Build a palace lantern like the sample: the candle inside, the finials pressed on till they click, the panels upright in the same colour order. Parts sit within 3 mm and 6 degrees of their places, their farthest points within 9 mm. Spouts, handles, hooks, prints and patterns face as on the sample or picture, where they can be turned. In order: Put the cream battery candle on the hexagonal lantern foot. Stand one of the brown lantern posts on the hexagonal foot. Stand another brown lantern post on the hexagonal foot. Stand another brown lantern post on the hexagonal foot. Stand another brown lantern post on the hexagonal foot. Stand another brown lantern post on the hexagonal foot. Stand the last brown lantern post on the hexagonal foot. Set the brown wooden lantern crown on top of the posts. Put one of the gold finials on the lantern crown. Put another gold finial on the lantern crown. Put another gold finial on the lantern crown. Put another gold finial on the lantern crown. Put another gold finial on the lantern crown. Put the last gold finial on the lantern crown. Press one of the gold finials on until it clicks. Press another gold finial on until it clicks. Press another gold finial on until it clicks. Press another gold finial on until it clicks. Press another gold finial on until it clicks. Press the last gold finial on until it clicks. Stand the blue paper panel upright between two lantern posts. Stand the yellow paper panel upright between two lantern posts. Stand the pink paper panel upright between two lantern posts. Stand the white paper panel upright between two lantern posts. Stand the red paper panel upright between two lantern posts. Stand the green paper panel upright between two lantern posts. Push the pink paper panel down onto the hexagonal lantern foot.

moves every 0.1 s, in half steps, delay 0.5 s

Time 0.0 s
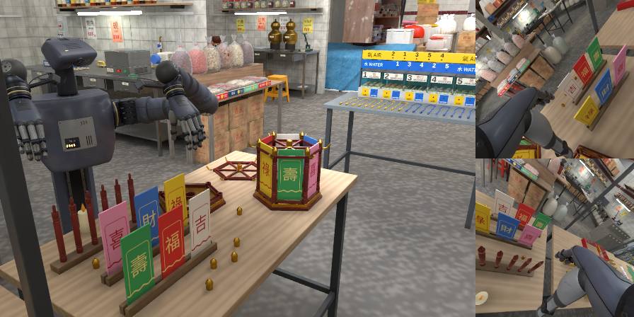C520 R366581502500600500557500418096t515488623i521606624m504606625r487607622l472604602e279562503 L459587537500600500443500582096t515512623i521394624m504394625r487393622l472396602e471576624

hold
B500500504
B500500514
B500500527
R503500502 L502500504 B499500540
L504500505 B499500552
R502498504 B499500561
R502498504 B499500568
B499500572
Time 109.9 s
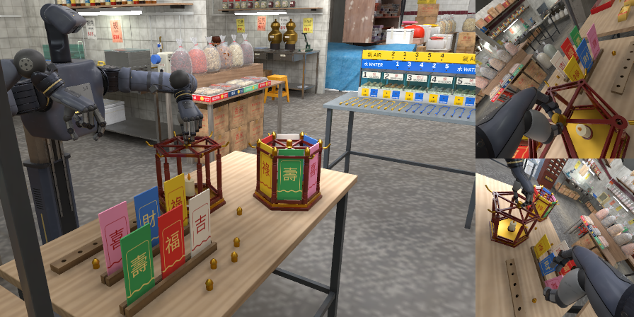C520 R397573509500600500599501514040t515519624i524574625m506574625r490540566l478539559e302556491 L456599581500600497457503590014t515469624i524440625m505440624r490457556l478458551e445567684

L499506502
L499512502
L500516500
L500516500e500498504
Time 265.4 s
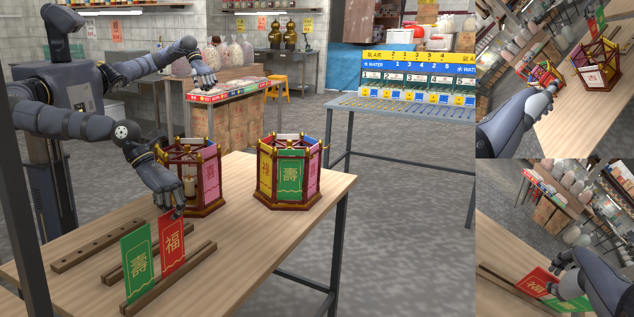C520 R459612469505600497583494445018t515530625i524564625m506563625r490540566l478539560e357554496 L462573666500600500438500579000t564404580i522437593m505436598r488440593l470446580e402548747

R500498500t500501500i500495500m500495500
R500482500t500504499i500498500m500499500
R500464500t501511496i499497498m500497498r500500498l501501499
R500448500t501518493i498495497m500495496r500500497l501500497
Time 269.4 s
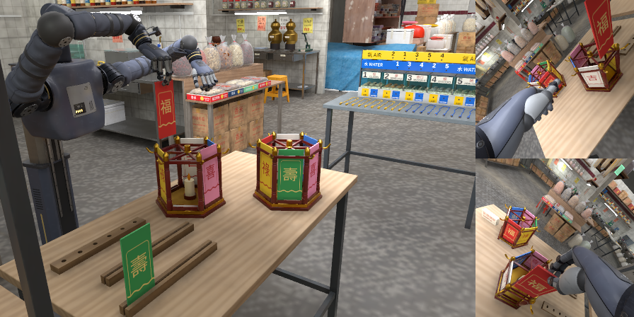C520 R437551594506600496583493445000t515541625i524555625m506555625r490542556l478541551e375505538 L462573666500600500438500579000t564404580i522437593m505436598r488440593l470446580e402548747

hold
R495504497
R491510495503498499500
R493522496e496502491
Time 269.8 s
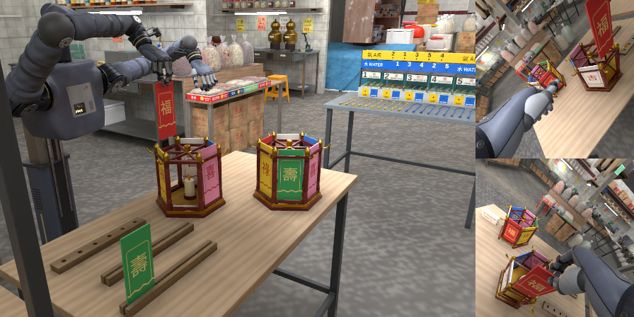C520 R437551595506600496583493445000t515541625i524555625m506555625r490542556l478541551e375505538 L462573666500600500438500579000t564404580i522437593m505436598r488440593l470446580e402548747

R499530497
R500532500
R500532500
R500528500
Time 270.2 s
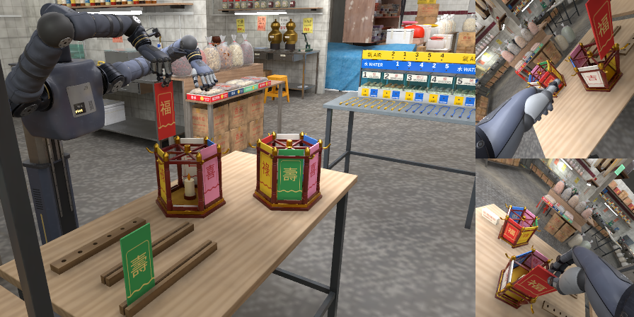C520 R436552594506600497583493445000t515541625i524555625m506555625r490542556l478541551e375506537 L462573666500600500438500579000t564404580i522437593m505436598r488440593l470446580e402548747

R500524500
R500518500t501517493i498491496r500501499
R498512499
R498506499
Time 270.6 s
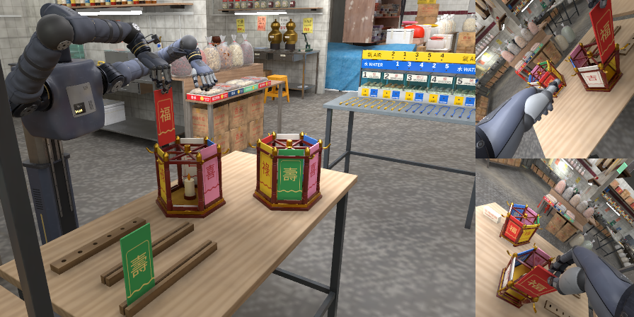C520 R436558594506600498584494446000t515541625i524555625m506555625r490542556l478541551e376507536 L462573666500600500438500579000t564404580i522437593m505436598r488440593l470446580e402548747

R500502500
hold
hold
R500516500498500499500
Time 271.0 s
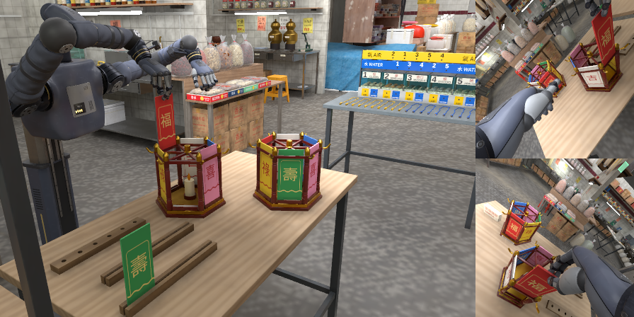C520 R436563594506600498584494446000t515541624i524555625m506555625r490542556l478541551e377509535 L462573666500600500438500579000t564404580i522437593m505436598r488440593l470446580e402548747

R499534502497500501500
R500554500
R500568500e518522501
R500578500e521526503
R498582499e523530504
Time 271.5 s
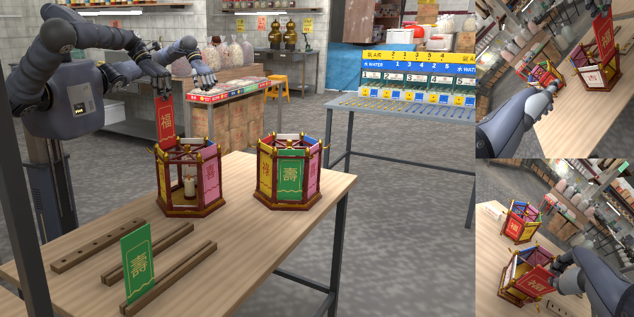C520 R436564594506600498584494446000t515541624i524555625m506555625r490543556l478541551e378509535 L462573666500600500438500579000t564404580i522437593m505436598r488440593l470446580e402548747

R500582500
R500576500
R500560500
R500542500
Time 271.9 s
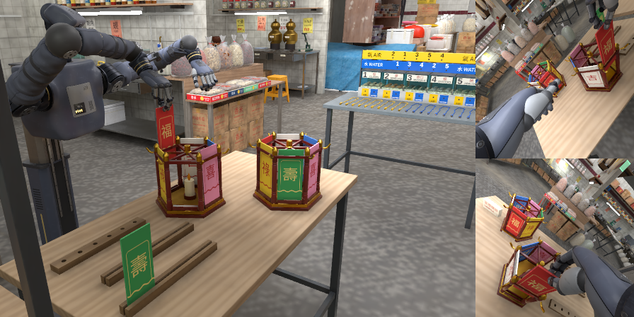C520 R436573594506600496584493446000t515541624i524555625m506555625r490543556l478541551e381513536 L462573666500600500438500579000t564404580i522437593m505436598r488440593l470446580e402548747

R498524499
R498514499
hold
hold
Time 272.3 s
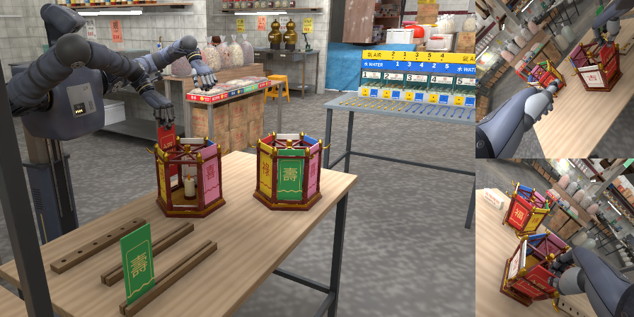C520 R436593594506600496584493446000t515541624i524555625m506555625r490543556l478541551e386521537 L462573666500600500438500579000t564404580i522437593m505436598r488440593l470446580e402548747

hold
R501510498
R501520498
R500524500e507508504
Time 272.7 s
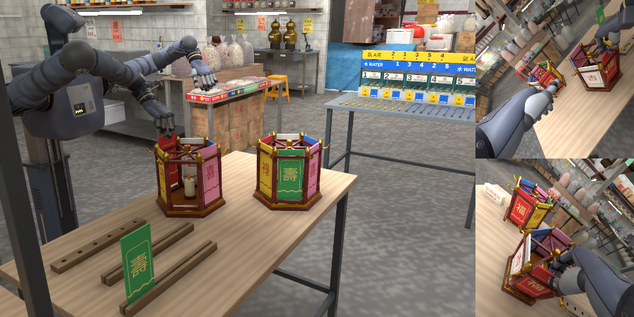C520 R436599594506600496584493446000t515541624i524555625m506555625r490543556l478541551e389524537 L462573666500600500438500579000t564404580i522437593m505436598r488440593l470446580e402548747

R500524500e506506506
R498520499
R498514499
hold
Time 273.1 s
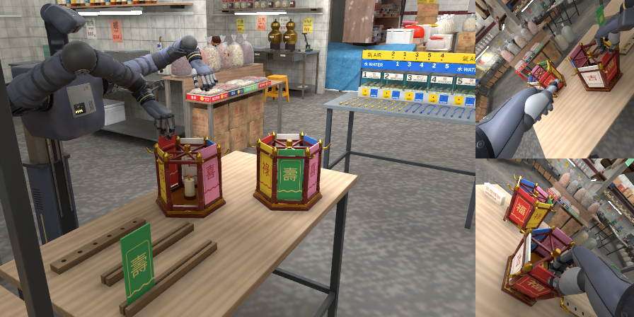C520 R436600594506600496584493446000t515541624i524555625m506555625r490543556l478541551e389525537 L462573666500600500438500579000t564404580i522437593m505436598r488440593l470446580e402548747

hold
hold
Rt501513495i498493497m500494497
R500500500t500504498i499498499m500498499
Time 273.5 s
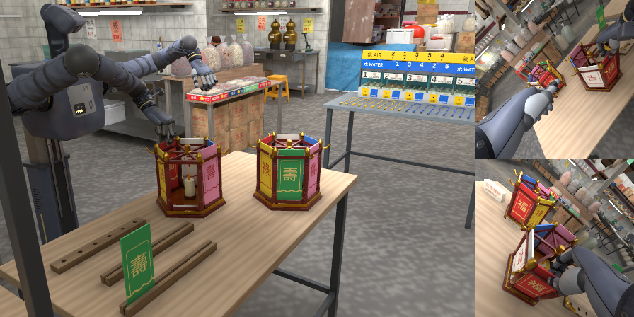C520 R436605594506600496584493446000t515541624i524555625m506555625r490543556l478541551e390527538 L462573666500600500438500579000t564404580i522437593m505436598r488440593l470446580e402548747

Rt500499500i500501500m500501500
R500498500t500498500i501502500m500502500
Rt500497500i501503500m500503500
R500496500t500496500i500504500m500504500
R500482500t500487500i500512500m500512500r500499504l500499504
R499464497t500487500l500499503
R500444479r500498507l501498506
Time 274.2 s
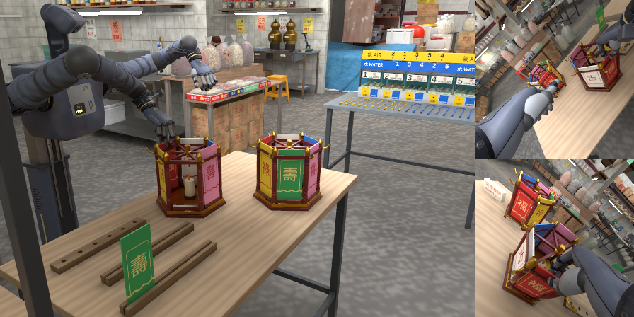C520 R436606594506600496584493446002t515539624i523556625m506556625r490543556l478541551e391527538 L462573666500600500438500579000t564404580i522437593m505436598r488440593l470446580e402548747

R500434456r500499504l500500503
R502454425r500500502l500500503e448478438
R503482400r500500502l500500502e441494422
R502496388r500500502e437510417
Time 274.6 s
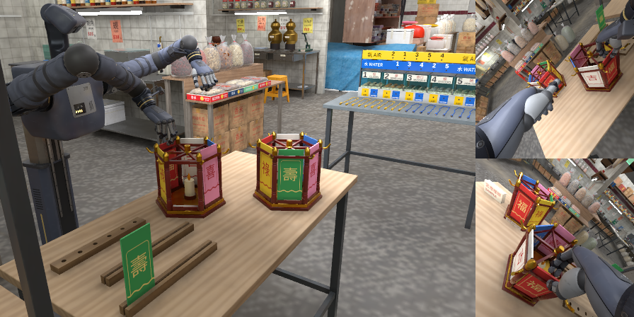C520 R436603594506600497584493446018t515531625i524564625m506564625r490542558l478541552e390526538 L462573666500600500438500579000t564404580i522437593m505436598r488440593l470446580e402548747

R504500386e434516422
R504500389r500500502l501500501e432518430
R503498391l501500501e432520438
R503498391e433520445
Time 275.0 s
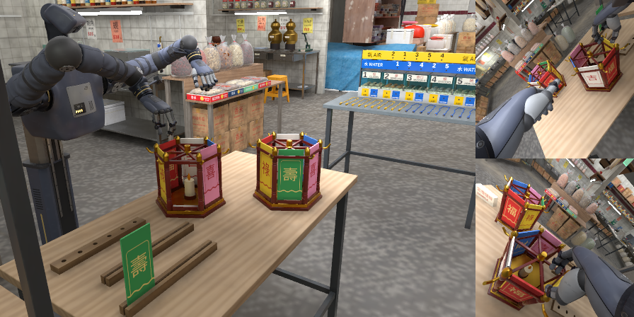C520 R437592582506600496584493446030t515524624i524569625m506569625r490541562l478540557e382521529 L462573666500600500438500579000t564404580i522437593m505436598r488440593l470446580e402548747

R504500389500502500500
R502500388
R502500388
R504498389e444518472
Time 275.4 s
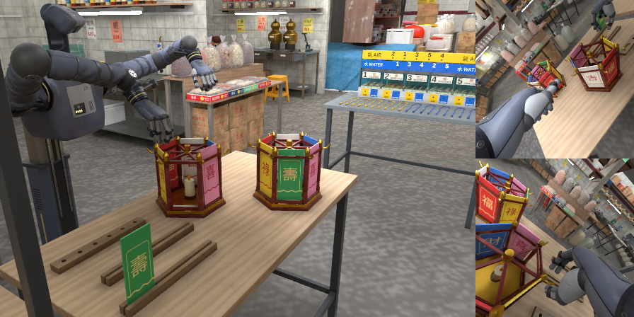C520 R438592557506600497584494446030t515524624i524569625m506569625r490541565l478540558e368524512 L462573666500600500438500579000t564404580i522437593m505436598r488440593l470446580e402548747

R504498389
R503498391
R503500391
R504498389
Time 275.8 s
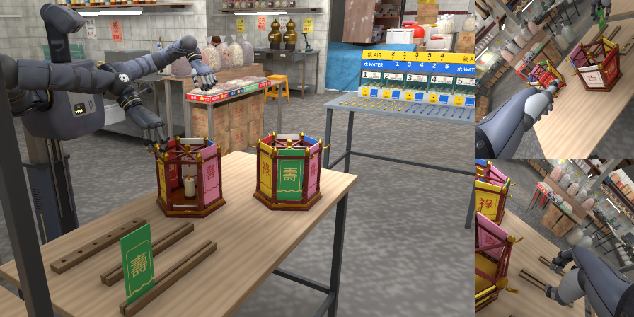C520 R438592532505600497584494445030t515524624i524569625m506569625r490541566l479540559e353530500 L462573666500600500438500579000t564404580i522437593m505436598r488440593l470446580e402548747

R504498389e483512493
R504500389e489508496
R503498391
R503498391
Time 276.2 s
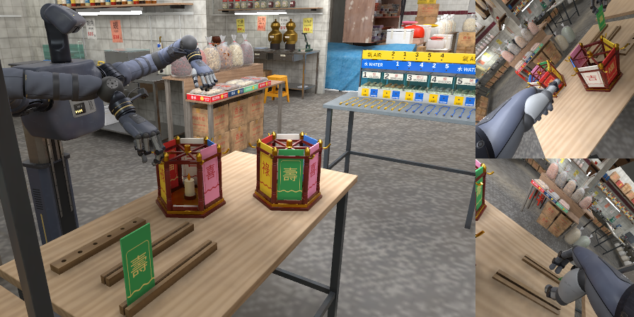C520 R439592511505600497584494445030t515524624i524569625m506569625r490541566l479540559e342535494 L462573666500600500438500579000t564404580i522437593m505436598r488440593l470446580e402548747

R504498389
R504500389
R504504394e530510504
R503522407
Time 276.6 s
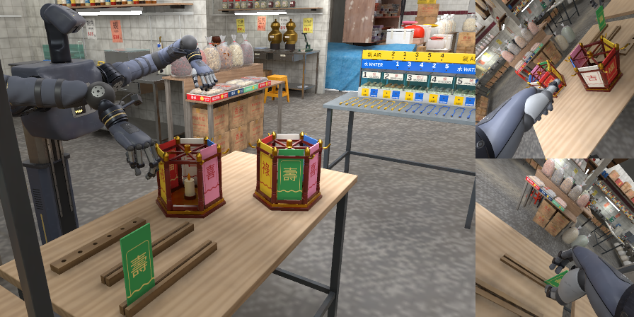C520 R441592483505600497584494445030t515524624i524569625m506569625r490541566l479540559e337538492 L462573666500600500438500579000t564404580i522437593m505436598r488440593l470446580e402548747

R503542428
R503552460
R502546485
R499530497
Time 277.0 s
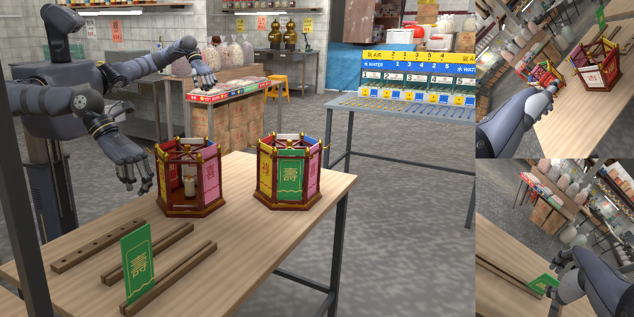C520 R442592459505600498584494445030t515524624i524569625m506569625r490541566l479540559e340542492 L462573666500600500438500579000t564404580i522437593m505436598r488440593l470446580e402548747

R499514502
R499504502
hold
hold
